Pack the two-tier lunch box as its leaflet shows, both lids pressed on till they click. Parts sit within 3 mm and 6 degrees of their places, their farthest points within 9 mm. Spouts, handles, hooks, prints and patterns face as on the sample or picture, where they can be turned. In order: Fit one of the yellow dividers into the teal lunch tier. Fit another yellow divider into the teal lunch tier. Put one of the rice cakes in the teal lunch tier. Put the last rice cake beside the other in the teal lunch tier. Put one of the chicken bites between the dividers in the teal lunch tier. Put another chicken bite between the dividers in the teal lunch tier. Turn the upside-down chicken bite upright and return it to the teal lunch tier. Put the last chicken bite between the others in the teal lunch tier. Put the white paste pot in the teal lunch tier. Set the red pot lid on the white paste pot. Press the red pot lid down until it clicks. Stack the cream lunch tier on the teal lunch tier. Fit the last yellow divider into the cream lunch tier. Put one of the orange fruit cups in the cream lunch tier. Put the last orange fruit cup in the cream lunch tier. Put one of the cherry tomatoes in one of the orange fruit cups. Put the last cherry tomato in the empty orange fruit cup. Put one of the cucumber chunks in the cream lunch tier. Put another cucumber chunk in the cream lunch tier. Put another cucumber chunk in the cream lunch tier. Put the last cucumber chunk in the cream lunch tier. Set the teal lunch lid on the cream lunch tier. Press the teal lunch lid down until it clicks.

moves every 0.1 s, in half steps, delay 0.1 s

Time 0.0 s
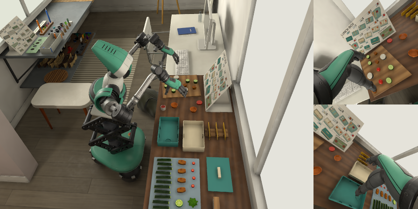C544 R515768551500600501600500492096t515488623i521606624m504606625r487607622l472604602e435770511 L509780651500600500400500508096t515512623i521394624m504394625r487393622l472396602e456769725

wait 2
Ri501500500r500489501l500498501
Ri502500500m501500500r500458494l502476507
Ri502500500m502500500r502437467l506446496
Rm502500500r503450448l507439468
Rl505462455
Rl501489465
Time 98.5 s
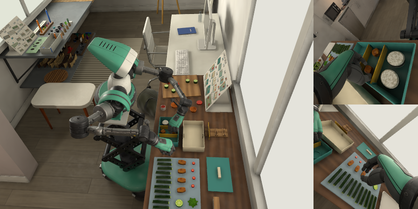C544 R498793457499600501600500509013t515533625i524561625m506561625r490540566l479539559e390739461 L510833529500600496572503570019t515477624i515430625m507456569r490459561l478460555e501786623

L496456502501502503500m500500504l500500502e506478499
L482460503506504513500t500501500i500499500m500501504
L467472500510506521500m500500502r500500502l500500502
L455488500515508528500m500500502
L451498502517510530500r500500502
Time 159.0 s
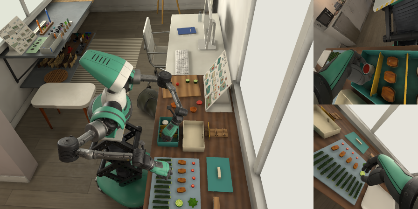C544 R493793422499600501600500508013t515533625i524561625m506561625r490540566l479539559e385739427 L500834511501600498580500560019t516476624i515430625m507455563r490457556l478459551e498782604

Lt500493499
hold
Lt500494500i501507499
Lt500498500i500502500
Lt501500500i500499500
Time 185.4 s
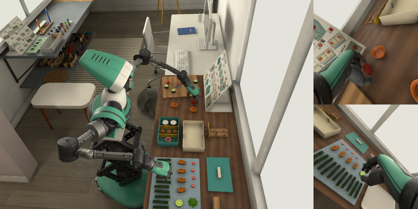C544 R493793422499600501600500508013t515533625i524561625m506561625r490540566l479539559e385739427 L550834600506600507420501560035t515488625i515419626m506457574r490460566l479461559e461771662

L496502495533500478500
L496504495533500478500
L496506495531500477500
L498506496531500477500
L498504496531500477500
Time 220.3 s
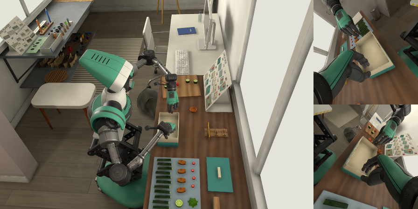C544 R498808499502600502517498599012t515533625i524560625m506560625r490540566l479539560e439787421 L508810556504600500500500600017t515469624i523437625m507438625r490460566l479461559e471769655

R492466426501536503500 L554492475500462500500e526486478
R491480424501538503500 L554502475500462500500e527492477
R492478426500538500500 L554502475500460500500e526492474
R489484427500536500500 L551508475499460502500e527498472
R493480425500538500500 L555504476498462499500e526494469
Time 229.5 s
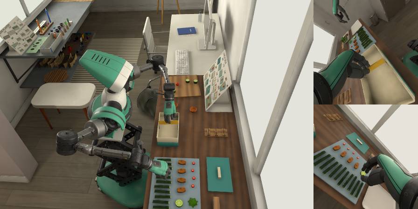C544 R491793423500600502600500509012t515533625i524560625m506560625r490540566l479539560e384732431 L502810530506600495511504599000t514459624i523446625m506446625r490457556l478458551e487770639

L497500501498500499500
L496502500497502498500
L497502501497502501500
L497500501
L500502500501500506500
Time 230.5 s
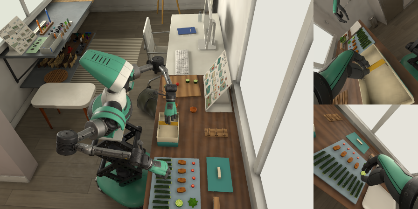C544 R491793423500600502600500509012t515533625i524560625m506560625r490540566l479539560e384732431 L502812530500600494512506599000t514459624i523446625m506446625r490457556l478458551e487772638

hold
L500504500500496500500
L500510500499494502500
L498518499
L500520500498498499500
L500524500
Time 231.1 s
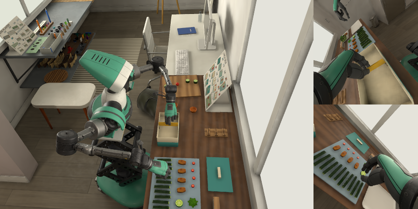C544 R491793423500600502600500509012t515533625i524560625m506560625r490540566l479539560e384732431 L502814530500600494509506599000t514459624i523446625m506446625r490457556l478458551e487773639

L499528502e498502503
L498524499e500502500
L500516500
hold
hold
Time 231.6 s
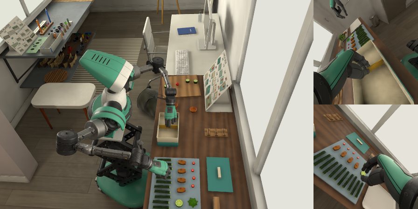C544 R491793423500600502600500509012t515533625i524560625m506560625r490540566l479539560e384732431 L502821530500600493509507599000t514459624i523446625m506446625r490457556l478458551e486775639

L500500500
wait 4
L500502500
hold
hold
Lt501488496i499507497m500506497
Lt500496499i500502499m500502499
Lt500501500i500499500m500499500
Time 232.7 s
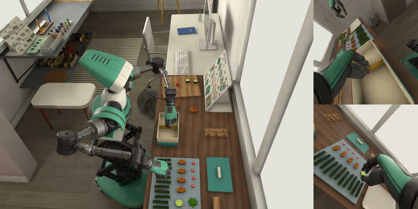C544 R491793423500600502600500509012t515533625i524560625m506560625r490540566l479539560e384732431 L502821530500600493509507599000t514459624i523446625m506446625r490457556l478458551e486775639

Lt500501500i500498500
Lt500502500i499498500m500498500
Lt500502500i500498500m500497500
Lt500506499i500495500m500494500r500501501l500501501
Lt500505500m500496500r500501502l500501504
Lt501504500r500500505l500501503
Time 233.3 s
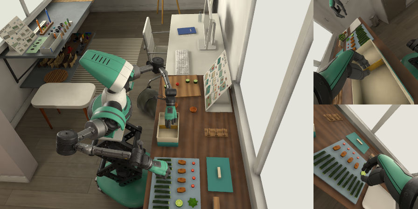C544 R491793423500600502600500509012t515533625i524560625m506560625r490540566l479539560e384732431 L502821530500600493509507599009t514465624i523441625m506440625r490458556l478459552e486775639

Lr500501504l501501505
Lm501500500r500502506l501501504
Lr500501505l501501504
Lr500501504
Lr500500502
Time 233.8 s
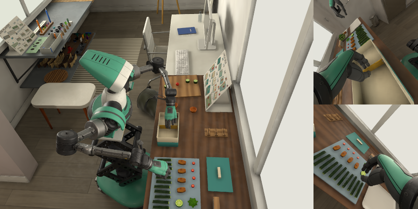C544 R491793423500600502600500509012t515533625i524560625m506560625r490540566l479539560e384732431 L502821530500600493509507599013t515467624i523439625m506440625r490460564l479461558e486775639

hold
L500494500r500500501
L500474500
L500452500
L500444500
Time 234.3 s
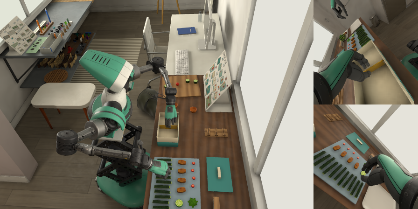C544 R491793423500600502600500509012t515533625i524560625m506560625r490540566l479539560e384732431 L502818530501600493509507599013t515467624i523439625m507440625r490460566l479461559e486775639

L498448499
L497468501
hold
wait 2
Lt500501500i500498501
Lt500511502i500487503m499506494
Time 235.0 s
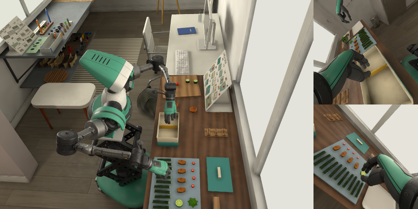C544 R491793423500600502600500509012t515533625i524560625m506560625r490540566l479539560e384732431 L502809530500600493509507599013t515467624i523439625m507440625r490460566l479461559e487771639

Lt499526502i498471502m498518475
Lt500537500i495464499m499517460
Lt501533497i496469496m500508461
Lt501521496i494483496m501501478
Lm501500492
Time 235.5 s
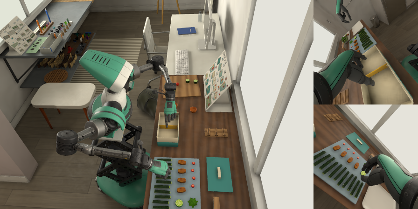C544 R491793423500600502600500509012t515533625i524560625m506560625r490540566l479539560e384732431 L502809530500600493509507599059t515503626i519401626m505458585r490460566l479461559e487771639

Lm501499496
hold
hold
Lm500500499
hold
L502484504
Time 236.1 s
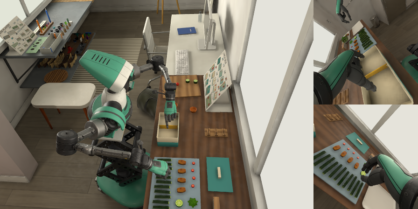C544 R491793423500600502600500509012t515533625i524560625m506560625r490540566l479539560e384732431 L502809530500600493509507599072t515512623i516394624m506457575r490460566l479461559e487771639

L502458511502502501500
L507452533502508501500t500490502i500511502
L513472570503516499500t500484502i500516502e470490540
L519498597503522499500t500485501i500515501e456502555
L520516607503524499500t500490500i500505500e451508554
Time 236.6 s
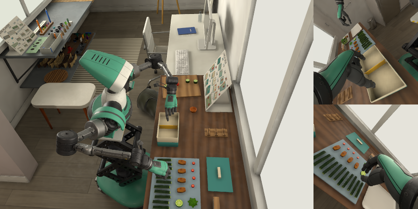C544 R491793423500600502600500509012t515533625i524560625m506560625r490540566l479539560e384732431 L504802540500600495517505598053t515500625i516407626m506457574r490460566l479461559e484769643

R501500503 L520526607503524499500t500498500i500504500
L521526605503524499500t499500500i500501500
L522526604503524499500t500495500i500506500m500500499r500500499
L521526605503526499500t500500499i500501500m499500500r500499500
L520528607504526498500t500500499i499502500m499500500r500499500
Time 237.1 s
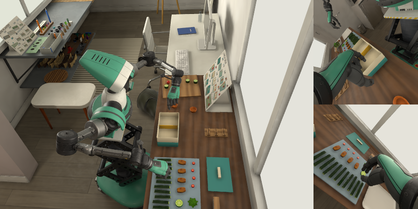C544 R491793423500600502600500509012t515533625i524560625m506560625r490540566l479539560e385732431 L509809571500600496540503592042t515493625i516415626m506457574r490460566l479461559e469772657

L520528607504524498500t500493500i500508500m500500498r500500499l500500499e467496522
L520536600504522500500t500499500i500499500m501500500r500501500l500500501e476498516
L518546587503520499500i500497500l500500501e481502512
L513558562503514499500r500500501
L507560533503508499500
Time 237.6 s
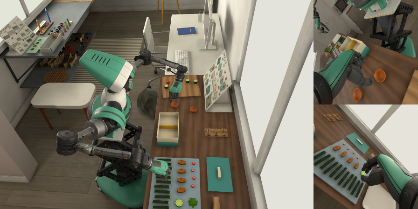C544 R491793423500600502600500509012t515533625i524560625m506560625r490540566l479539560e385732431 L514819594501600498556501583042t515492624i515414626m507457574r490460566l478461560e462772661

L501548513
hold
L500504500
hold
hold
L500516500
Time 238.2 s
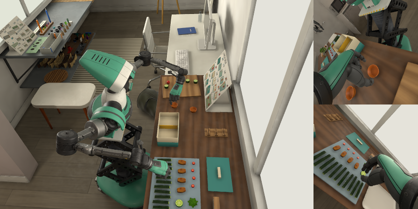C544 R491793423500600502600500509012t515533625i524560625m506560625r490540566l479539560e385732431 L514826596501600499557500582043t515493624i515414626m507457574r490460566l478461560e462774661

L498534499
L498544499
L500540500
L500534500
L500524500
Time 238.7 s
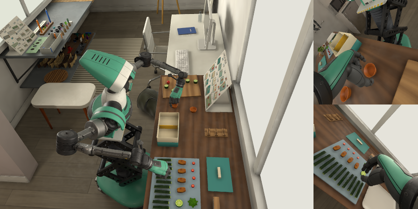C544 R491793423500600502600500509012t515533625i524560625m506560625r490540566l479539560e385732431 L514834596501600499557500582043t515493624i515414626m507457574r490460566l478461560e463776660

L500514500
hold
hold
Lt500496500i500501500
Lt500494500i500504500
hold
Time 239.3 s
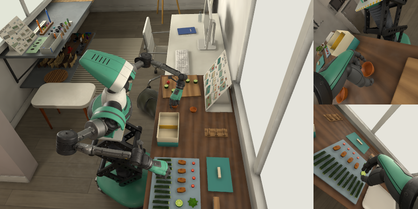C544 R491793423500600502600500509012t515533625i524560625m506560625r490540566l479539560e385732431 L514837596501600499557500582042t515492624i515414626m507457574r490460566l478461560e463777660

Lt500496500i500504500
Lt500497500i500504500
Lt500497500i500504500
Lt500497500i500505500
Lt500496500i500505500
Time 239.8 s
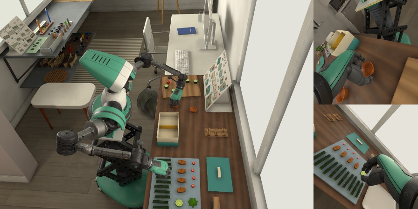C544 R491793423500600502600500509012t515533625i524560625m506560625r490540566l479539560e385732431 L514837596501600499557500582032t515485624i515420626m507457574r490460566l478461560e463777660

Lt500496500i500506500
Lt500501500i500502500
Lt500497500i500505499m500500499r500500499l500500499
Lt500496500m500500497r500500497l501500497
Lt500494499
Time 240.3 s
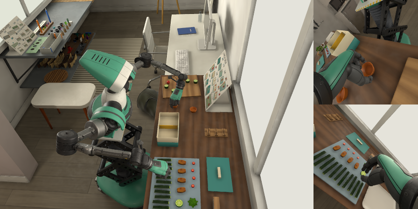C544 R491793423500600502600500509012t515533625i524560625m506560625r490540566l479539560e385732431 L514837596501600499557500582028t515484625i515425625m507457573r490460565l479461559e463777660

Lm500500497r500500497l501500497
Lm500500497r500499498
Li501505500r500499498l500499498
hold
L498494499
